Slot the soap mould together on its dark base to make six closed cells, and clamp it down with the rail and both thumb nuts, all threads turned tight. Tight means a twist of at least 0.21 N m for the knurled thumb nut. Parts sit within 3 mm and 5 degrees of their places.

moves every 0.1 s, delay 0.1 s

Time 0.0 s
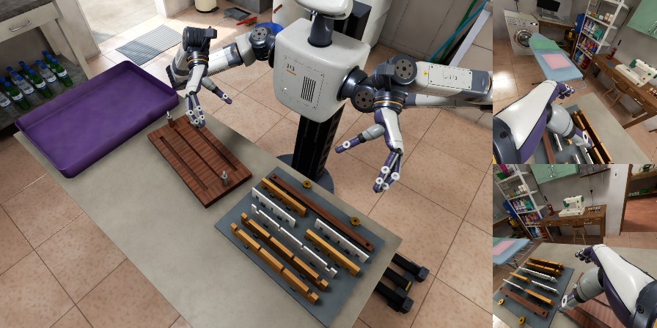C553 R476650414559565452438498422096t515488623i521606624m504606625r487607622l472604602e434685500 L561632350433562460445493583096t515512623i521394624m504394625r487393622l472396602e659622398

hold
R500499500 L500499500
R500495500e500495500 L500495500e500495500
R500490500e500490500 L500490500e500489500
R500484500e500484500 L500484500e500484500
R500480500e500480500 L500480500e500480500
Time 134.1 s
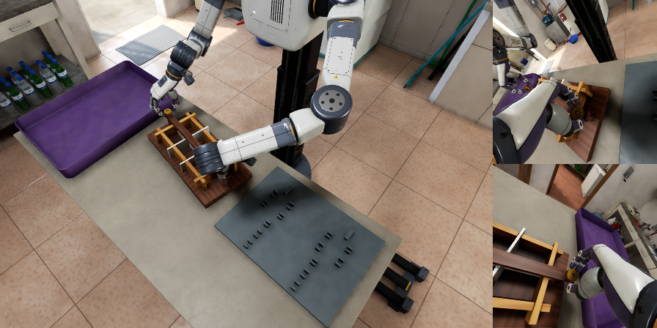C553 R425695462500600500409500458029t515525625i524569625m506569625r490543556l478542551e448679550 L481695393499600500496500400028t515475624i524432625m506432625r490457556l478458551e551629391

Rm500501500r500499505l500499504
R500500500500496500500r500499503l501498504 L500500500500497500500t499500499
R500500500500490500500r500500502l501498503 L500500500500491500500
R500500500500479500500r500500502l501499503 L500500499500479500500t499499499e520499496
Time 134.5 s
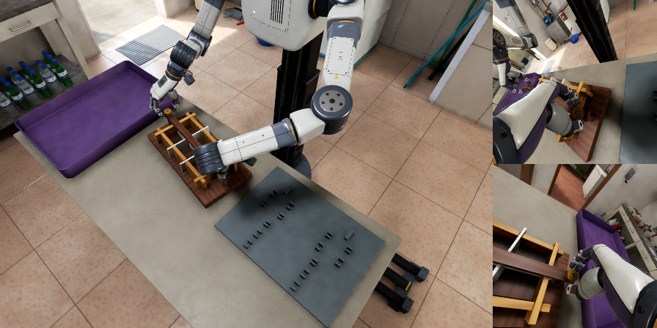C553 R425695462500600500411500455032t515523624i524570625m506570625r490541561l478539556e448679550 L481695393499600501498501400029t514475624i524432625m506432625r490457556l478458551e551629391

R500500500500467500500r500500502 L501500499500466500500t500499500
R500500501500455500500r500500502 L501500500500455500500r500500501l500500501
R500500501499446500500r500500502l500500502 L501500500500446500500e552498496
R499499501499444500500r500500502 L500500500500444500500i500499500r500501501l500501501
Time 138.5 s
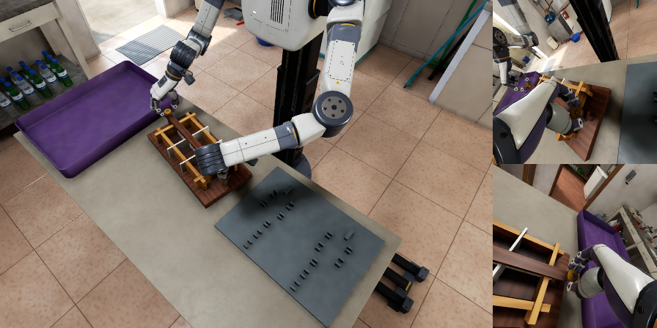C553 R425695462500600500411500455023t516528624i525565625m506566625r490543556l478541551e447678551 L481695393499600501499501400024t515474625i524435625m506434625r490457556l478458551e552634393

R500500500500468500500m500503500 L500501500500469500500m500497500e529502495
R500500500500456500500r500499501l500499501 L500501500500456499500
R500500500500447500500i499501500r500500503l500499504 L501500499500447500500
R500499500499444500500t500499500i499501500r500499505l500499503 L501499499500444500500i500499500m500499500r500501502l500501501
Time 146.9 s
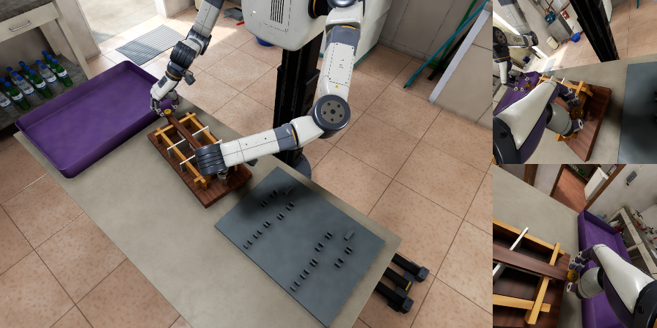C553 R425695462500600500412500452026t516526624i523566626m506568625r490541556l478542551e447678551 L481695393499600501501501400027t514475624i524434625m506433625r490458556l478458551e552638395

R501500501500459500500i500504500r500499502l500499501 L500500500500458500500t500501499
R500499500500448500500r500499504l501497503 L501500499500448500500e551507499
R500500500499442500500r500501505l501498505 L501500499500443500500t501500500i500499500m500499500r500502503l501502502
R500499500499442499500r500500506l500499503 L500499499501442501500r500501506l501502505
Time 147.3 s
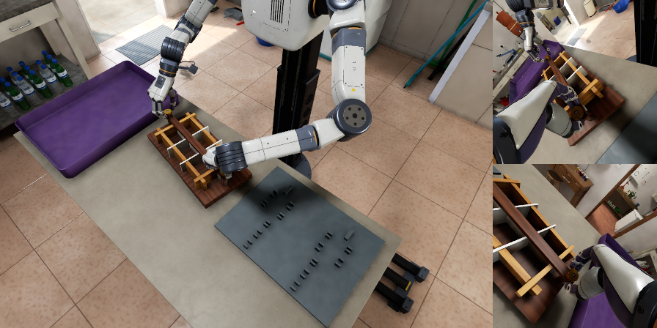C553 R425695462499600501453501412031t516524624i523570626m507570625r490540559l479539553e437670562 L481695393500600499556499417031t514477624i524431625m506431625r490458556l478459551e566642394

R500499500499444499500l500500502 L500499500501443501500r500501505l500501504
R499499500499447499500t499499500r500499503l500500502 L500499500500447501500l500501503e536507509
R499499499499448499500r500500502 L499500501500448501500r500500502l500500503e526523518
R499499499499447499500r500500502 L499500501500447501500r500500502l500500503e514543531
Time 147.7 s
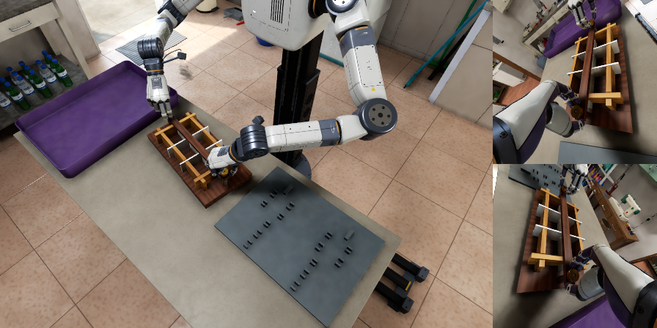C553 R425696462499600501526501403032t515524624i523571626m507570625r490540564l478539557e422655566 L481695393501600500597499477032t515477624i524430625m506430625r490459561l478461555e583643396

R500499499500444499500l500500502 L499499500500444501500r500500502l500499503e502550537
R500500500500441499500 L500499499499441500500r500500502l500500502
R500499499500439499500 L500500498499439500500r500500502
R500499499500442499500t500505500i501494500m500495500 L499500498499442500500t500495500i500504500m500504500r500500502l501501501
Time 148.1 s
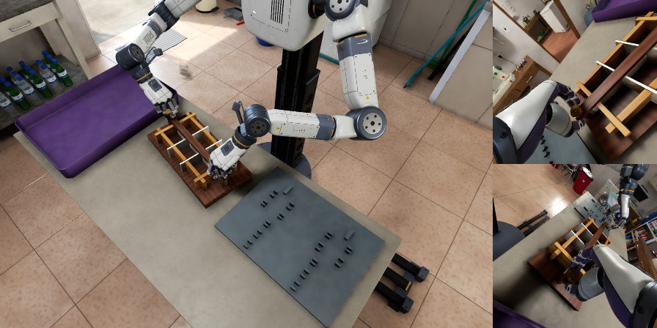C553 R425695462499600500586501449033t515523624i523571626m507571625r490540566l478539559e416652553 L481695393500600501586499551032t515477624i524430625m506430625r490459564l478460559e585659408

R500499499501448499500l501500501 L499499499499447500500
R500500499501458499500i500494500m500495500 L500499500499458500500i500505500m500504500
R501499499501471500500i500498499m500499499 L500499501499470499500t501497500i500501500m500501500
R501499500500486500500t501510497i499496498m500496498r500500498l500500498e496491488 L501500500499486499500t502486496i499507498m500507497r500500498l500499498
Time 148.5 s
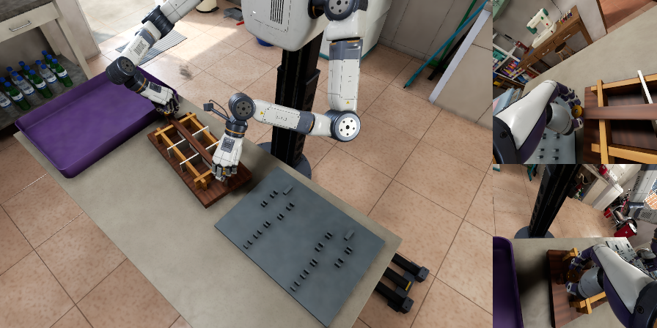C553 R424695462500600500600500506024t515527624i524565626m507566625r490540566l479539560e414650536 L481695393499600501542500591024t515472624i524434625m506433625r490460566l479461560e572670418

R501499500500501500500t501514496i499494498m499494498r500500497 L501500500499501499500t503475491i498512496m500512495r500500497l500500497
R500500500500517500500t501511497i499496499m499496499l501500497 L501500500500517500500l501500497
R501500500500532500500t501513497i499494499m500494498r500500497l501501497e499502528 L501499500500532500500t501484495i499508498m500508498r500500497l501500497
R501500500500545500500t502514496i499493498r500500497e502507540 L500499500500545500500t500484494m500508497r500500497
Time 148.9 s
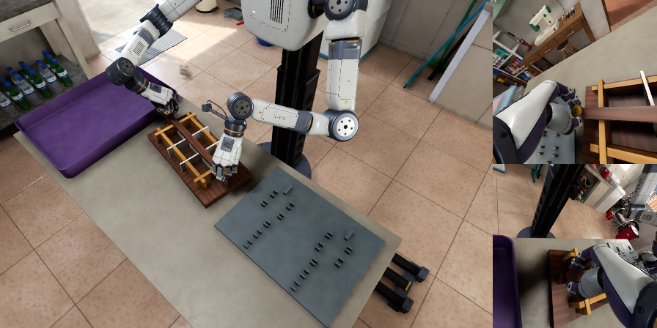C553 R424695462500600500600500504021t515529624i524564625m506564625r490540563l479539557e413648535 L481695393500600500543500590019t516469624i524435625m506435624r490460563l479461557e571671419

R501500500500554500500r500500497l500500498 L500500500500555500500t500487496i499507498m500507498l500500498
R501500501500558500500t502515496i499493498m500494498r500500497l500500498 L500500500500559501500r500500497l500500498
R500500501499558500500t502516495l500500498 L500500500500558501500l500500498
R500500500499556500500t503515495r500501497l500501498 L500499501500556501500r500499497l500499498e509460469
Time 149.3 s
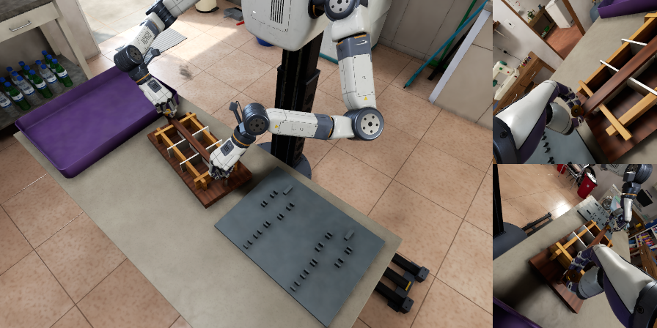C553 R425695462500600501577501436020t514529624i524564625m507564624r490540560l479540554e415650552 L481696393500600500592500538019t515469624i524436625m506434625r490460559l479461554e584661409

R501500500499553500500e518512534 L499500501500554501500e498454466
R501500500499553500500t503513496i499494498l500501498e533532522 L500500500501554501500t501488496i499505498m500507497l500499499e487459470
R501500500499554500500t503512497m499495498r499501499e542543512 L500500500501554501500i499504499r499499499l500499499
R500500500500556500500 L500500500501555500500
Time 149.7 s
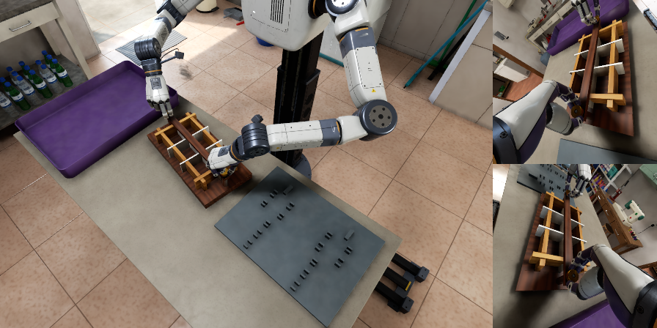C553 R425695462500600500515500401020t514529624i524564625m507564625r491541557l479541552e422655566 L481696393500600499594500466019t515470624i524436624m506435625r491459557l479460552e584645397

R500500500500558501500t504514496m499494497r499501499l500501499e542540489 L500499501500557500500t501485495i499506498r499499499l500499499
R500500500500559501500t504516496i499492498m500492497r500501499 L500500501500558500500t501482494i499508498m500508497r500499499
R500500501500557501500 L500500502500556500500t501481494i499509498m500510497
R500499501501551500500t502515496m500493498 L500499502500551500500t501483495i499507498m500508497
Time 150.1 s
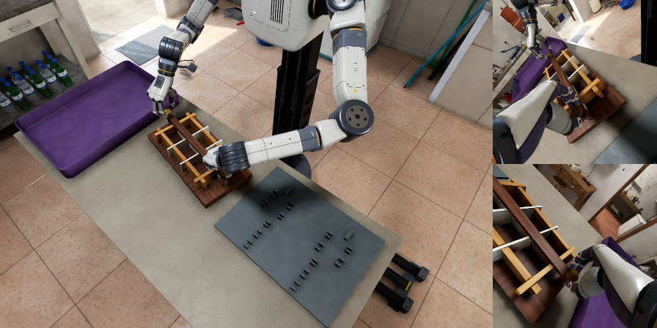C553 R425695462501600499441500419020t515529624i524564625m506564624r490542556l478542551e438671563 L481696393499600500543500410019t515470623i524436625m506435625r490458556l478458551e567642394

R500499501501538500500t501506498i499497499m500497499 L500499502500538500500t500493498i499502499m500503499
R500500500501526501500t500499500i499500500m500501500 L500499502500525499500t500500499i500498500m500499500
R500500501501514501500t500497500i500503500m500503500 L500499502500513499500t500502500i500496500m500496500
Rt500497500i500504500m500504500 Lt500502500i500496500m500496500
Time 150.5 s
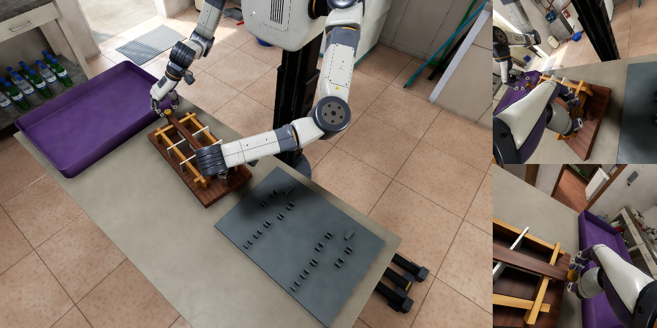C553 R425695462500600499411500455022t514527624i524565625m506565625r490542556l478542551e450680551 L481695393499600501498501400022t515473624i524436625m506435625r490458556l478458551e552640395

L500500501499501500500
Rt500498500i500502500r500499502l500499501
Rt500498500i500502500m500502500r500499504l500499503
R501500500500498500500l500499503 L500500500500498500500t500499499
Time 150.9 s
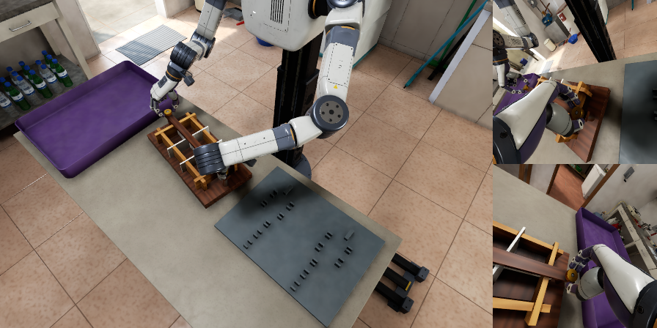C553 R424695462500600500410500457028t515525624i524568625m506568625r490542557l478541551e451680549 L481695393499600500495500400028t515475624i524432625m506431625r490458556l478458551e551639395

R501500500500493500500r500499506l501498506 L500500500500493500500
R500500500500483500500r500499505l500499504 L500500500500483500500e515501497
R499500500500470500500r500499505l500500503 L500500500500470500500t500498500
R500500501500458500500r500500502l500500502 L500500500500458500500
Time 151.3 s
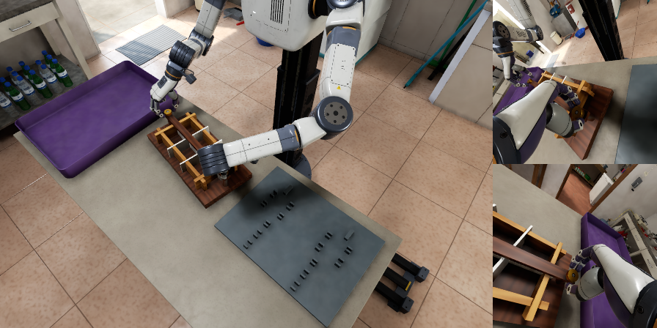C553 R425696462500600500417500444031t514524624i524570625m506570625r490540564l478540557e449679552 L481695393500600500511500401028t515475623i524432625m506431625r490458556l478458551e554640395

R500500501500448500500m500501501r500500502l501499502 L501500500500448500500t500498500
R500499501499443500500l501499502 L501500500500443500500
R499498501499442499500 L501500500501442501500e553502503
R499499500499444499500 L500500500500444501500t500501500r500501501l500501501
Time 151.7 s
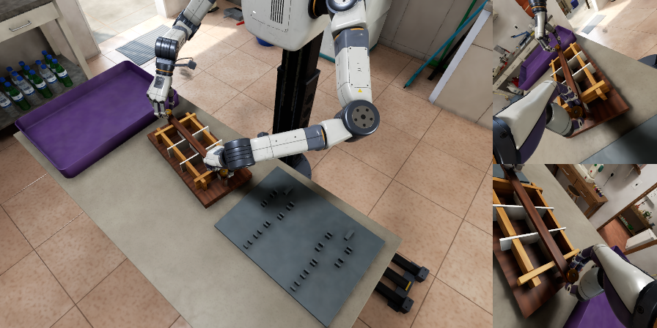C553 R425696462499600501474501403032t515524624i524570625m506571625r490540566l479539559e435668564 L481696393501600500573499431027t515473623i524432625m506431625r490458556l478458551e571643395

R498499499499446499500 L500500500500445501500e536509511
R499500499499447499500 L499500501500447501500t500502500i500499500r500501502e524529523
R499499500500445499500e483489471 L499500501500446501500t500502501i500498501m500499501r500500504l500500502e511548536
R500499500500443499500 L500500500500443501500r500501503l501501505e499551539
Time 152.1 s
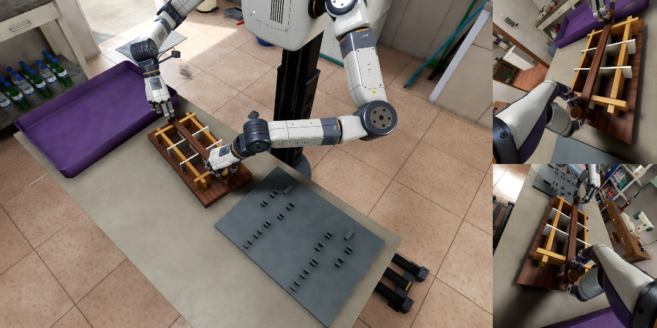C553 R425696462499600500546501411032t515524624i524570625m506571626r490540566l479539560e422656564 L481696393500600501600500498028t515475623i524432625m506431625r490459557l478459552e585647399

R500499499500441499500 L500500498499440500500t500502501r500501506
R500500499500440499500t500501501i500499501m500497500 L500500498499439500500t500498500i500502500m500503500r500501506l501501506
R500500499500442499500t500504501i500496501m500495500 L499499499499442500500t500495500i500505500m500506500
R500500499501449500500i500495500m500494500 L500499499499448500500i500505500
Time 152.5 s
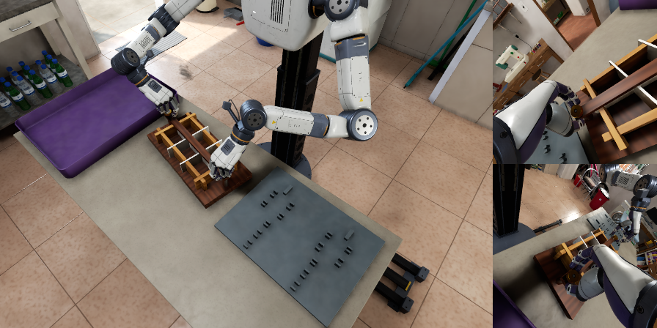C553 R425696462500600499595500470030t514524624i524569626m506569626r490540566l479539560e417654547 L481696393499600501571500570029t515475624i524431625m506431626r490460565l479461559e581665413

R500499500501460500500t501503499i499497499m500498499e495488465 L500499500499460499500t500499500i500501500m500501499
R500499500501473500500t501510497i499494498m500495498r500500498l500500499e493485478 L501500501499473499500t501493498i499503499m500503498r500500499l500500498
R500499500500490500500t501516495i499493498m500493497r500500497l501500497 L501500500499490499500t502486496i499506498m500506497r500500497
R501499500500505500500t501521494i499491498m500491497 L501500500500504499500t502482494i499508497m500508496l501500497
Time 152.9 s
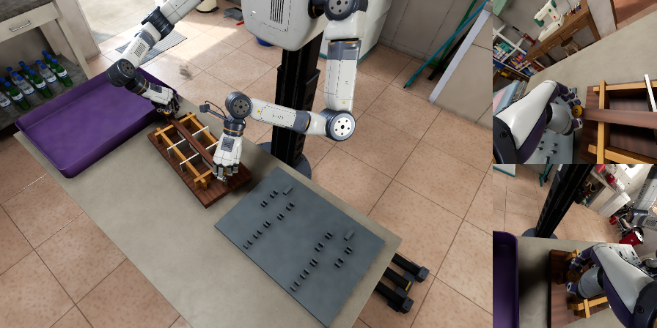C553 R424696462500600500598500518021t516528624i523564625m506565625r490540565l479539559e415649533 L481695393499600500530500595022t514471624i524434625m506434625r490460565l479461559e569672421

R501499500500521500500t501523492i499489497m500489496r500500497l501501497 L500500500500521499500t503481494i499509497m500510496r500500497
R501499500500535500500t501521493i499491497r500500497l501500497 L500500500500535500500r500500497l501499498
R501499500500547500500t502519494i499493498m499491497r500500497 L500499500500547500500t502483495m500508498l500500498
R501500500500555500500t501516495i498494498m499493497r500500497l500500498 L500500501500555500500t501486496i499508498m500506498r500500497l500500498
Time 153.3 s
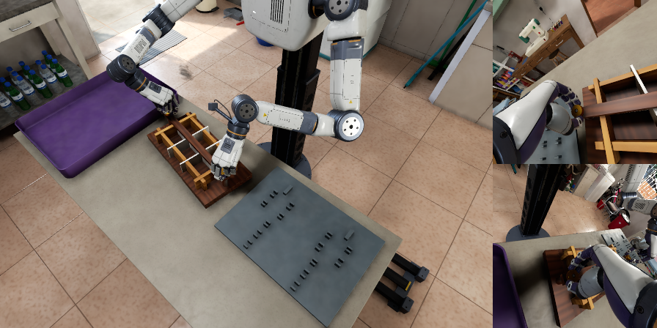C553 R425696462500600500599500485019t515529624i524562625m507564625r490540561l480539555e414650538 L481696393500600500559500581019t515470624i524435625m506436624r490460561l479460556e574670418

R500500500500558500500t501514496i499496499m499494498r500500497l500500498e510508550 L500500501500558501500m499507498l500500498
R500500500499557500500t501511497i499497499m500496498 L500500501500557501500t501484495r500499497l500499498
R500500500499555500500t501509498i499498500m500496499r500501498l500501498 L499500501501555501500t502483495i498509498m500508497l500499498e506463470
R500500500499553500500t501508498m500496499e517510532 L499500501501554501500l500499498e495459468
